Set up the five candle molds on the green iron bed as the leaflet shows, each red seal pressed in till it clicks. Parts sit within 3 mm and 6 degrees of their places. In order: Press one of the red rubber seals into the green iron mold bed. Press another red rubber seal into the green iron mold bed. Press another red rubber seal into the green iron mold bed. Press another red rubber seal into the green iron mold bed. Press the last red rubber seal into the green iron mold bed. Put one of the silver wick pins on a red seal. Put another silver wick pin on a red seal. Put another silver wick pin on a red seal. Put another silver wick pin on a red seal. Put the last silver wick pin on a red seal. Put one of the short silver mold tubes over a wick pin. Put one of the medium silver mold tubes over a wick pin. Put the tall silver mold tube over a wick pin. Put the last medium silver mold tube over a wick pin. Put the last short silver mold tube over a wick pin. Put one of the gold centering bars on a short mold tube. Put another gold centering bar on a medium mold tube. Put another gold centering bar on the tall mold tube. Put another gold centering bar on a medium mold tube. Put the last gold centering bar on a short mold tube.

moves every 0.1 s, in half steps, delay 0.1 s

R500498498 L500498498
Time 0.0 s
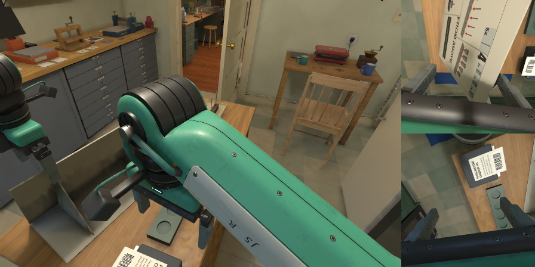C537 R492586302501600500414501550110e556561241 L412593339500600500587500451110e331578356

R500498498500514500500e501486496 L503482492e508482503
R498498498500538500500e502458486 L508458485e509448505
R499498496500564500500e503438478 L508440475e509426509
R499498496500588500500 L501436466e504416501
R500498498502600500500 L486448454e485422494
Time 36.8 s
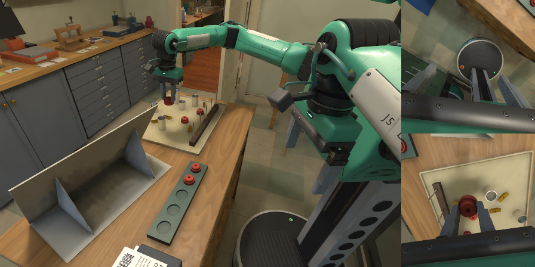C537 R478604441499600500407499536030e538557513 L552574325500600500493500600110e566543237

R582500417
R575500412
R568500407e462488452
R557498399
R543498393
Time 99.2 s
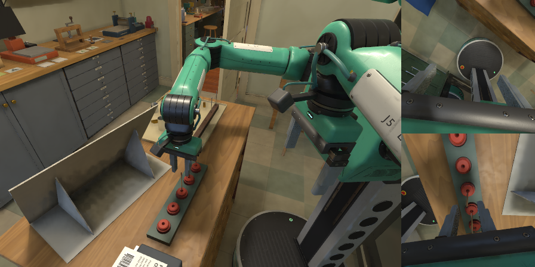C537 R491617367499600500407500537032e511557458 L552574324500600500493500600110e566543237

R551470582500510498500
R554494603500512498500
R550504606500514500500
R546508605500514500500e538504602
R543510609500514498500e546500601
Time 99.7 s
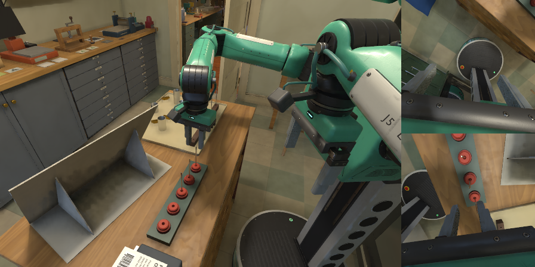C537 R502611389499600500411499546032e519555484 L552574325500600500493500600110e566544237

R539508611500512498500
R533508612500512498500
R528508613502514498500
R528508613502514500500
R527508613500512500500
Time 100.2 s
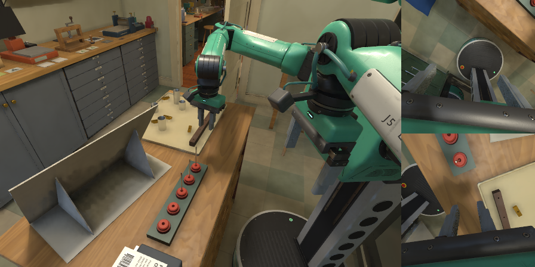C537 R511614418500600500418500557032e537558511 L552574324500600500493500600110e566544237

R523508612500512498500
R519506612502514498500e594512580
R519506612502514500500e599510571
R517506611502512500500e604510565
R514506613500512500500
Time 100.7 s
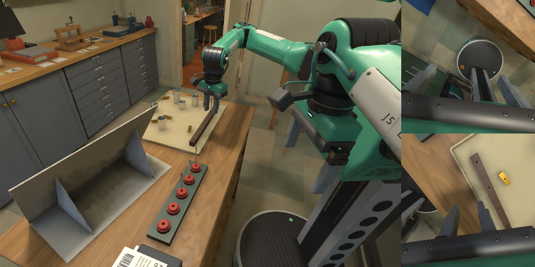C537 R516616445500600499424500565032e558560529 L552574325500600500493500600110e566543237

R512504613500514500500
R512506613502514500500
R510508613502512500500
R509508610502512500500
R507512596502512500500
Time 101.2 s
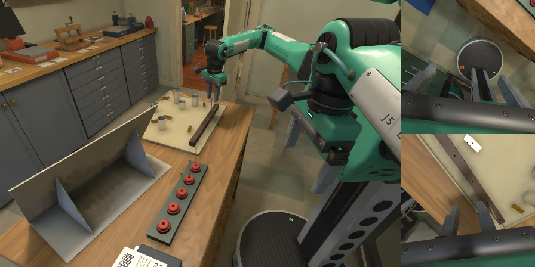C537 R519618479500600499433500574032e591566542 L552574325500600500493500600110e566544237

R506516576502510500500
R502510541
hold
R502498498500500500500
R503498496
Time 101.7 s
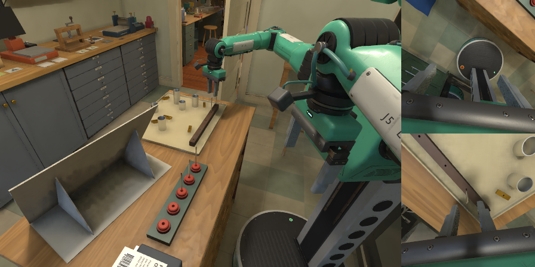C537 R520621492500600500437500578032e598567543 L552574325500600500493500600110e566544237

R502502498
R503518494
R503536490
R503548492
R503552496
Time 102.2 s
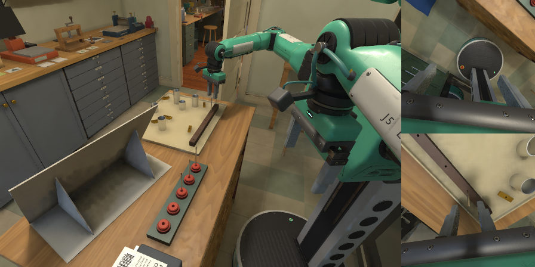C537 R520627491500600500437500578032e598567543 L552574325500600500493500600110e566544237

R502544498
R502530500
R502514500
R502502498
hold
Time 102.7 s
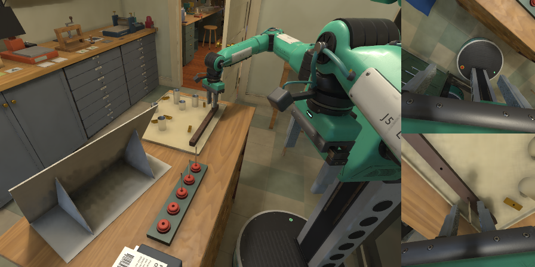C537 R520636491500600500437500578032e597568543 L552574325500600500493500600110e566544237

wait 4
R503496496
hold
R503498496
hold
hold
R500498498500500500468
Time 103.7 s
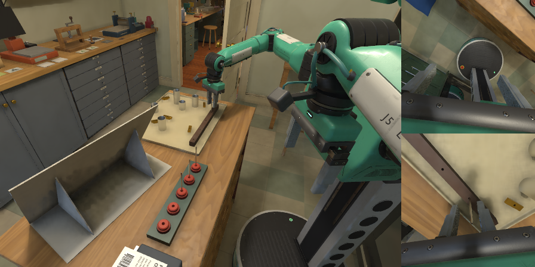C537 R520635491500600500437500578032e597568543 L552574325500600500493500600110e566544237

hold
hold
hold
R504498499
hold
R504482499
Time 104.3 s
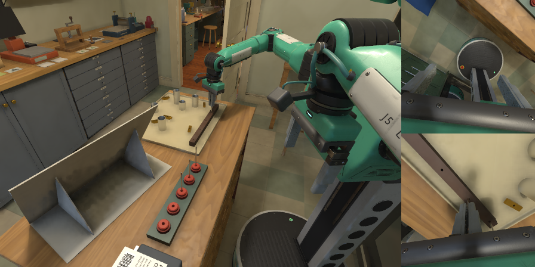C537 R520635491500600500437500578003e596568543 L552574325500600500493500600110e566544237

R505446497
R504420482
R507414452500496500500
R507428422500492500500
R508454400500490498500e428482484
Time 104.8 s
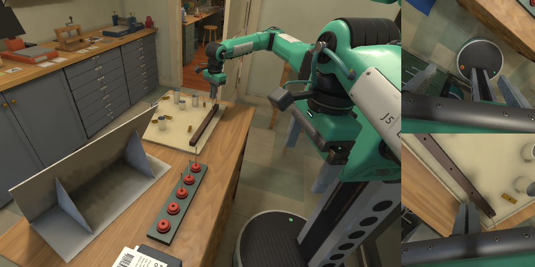C537 R521620484499600499436500577003e592566542 L552574325500600500493500600110e566544237

R508474388500488498500e412476478
R508488384500488500500
R508496386500488500500
R506498386498488500500
R502502383498488500500
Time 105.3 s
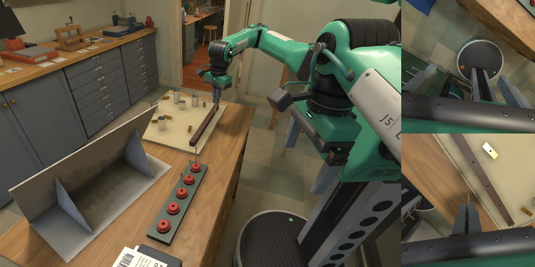C537 R522615455500600500428500569003e566561534 L552574325500600500493500600110e566544237

R498502383498490500500e387480429
R496502382500490500500
R492500384500488502500
R490502385498488502500
R488502387498488500500
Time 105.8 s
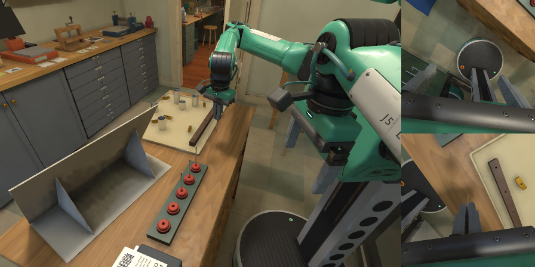C537 R521616424500600501421500561003e537558512 L552574324500600500493500600110e566544237

R484502387498488500500e418494394
R477502390498490500500e430492393
R473502391498490502500
R469502391500488502500
R462502394500488502500
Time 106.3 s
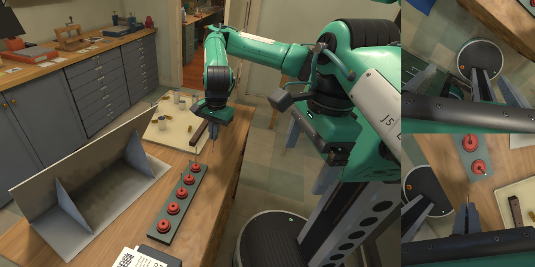C537 R515617397500600500416500554003e521557489 L552574324500600500493500600110e566544237

R454502395498488502500
R447502400498488502500
R440504407498488502500
R432506410498488502500
R425510417500490502500
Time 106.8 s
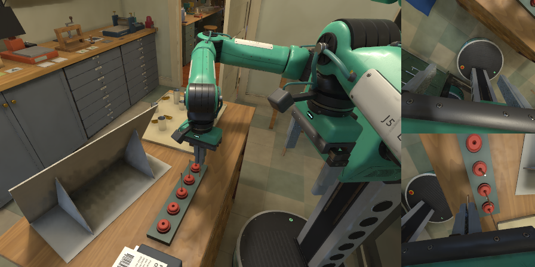C537 R500618366500600500410500543003e511559456 L552574324500600500493500600110e566544237

R427518429500490502500
R435528446498490502500
R452528469498494502500
R475514490
hold
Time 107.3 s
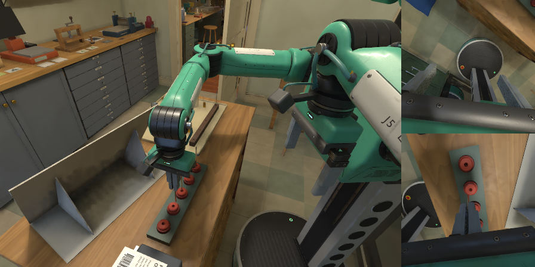C537 R485624350501600500407501536003e510563440 L552574324500600500493500600110e566543237

hold
hold
hold
hold
R501500504
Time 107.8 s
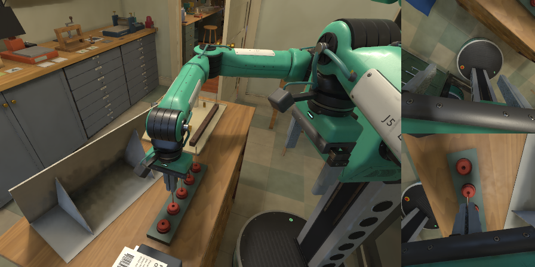C537 R484624351500600500407500536003e510563440 L552574324500600500493500600110e566544237

R501500506
hold
hold
hold
R502506500
R502514498
